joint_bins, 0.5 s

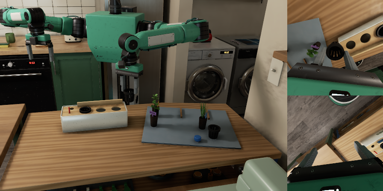R joints 108 49 -92 111 -75 97 -118, 525 -226 270, 0 0 -100, 0 100 0, 110. L joints 107 47 -105 95 -79 87 36, 619 277 198, 0 1 -100, -19 -98 -1, 52. Torso joints 647. Base. Camera 1609 607 643, -88 -24 -41, -27 96 2

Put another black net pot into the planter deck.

128 128 128 128 128 128 128 255 117 83 132 119 127 117 172 117 127 128 128 128
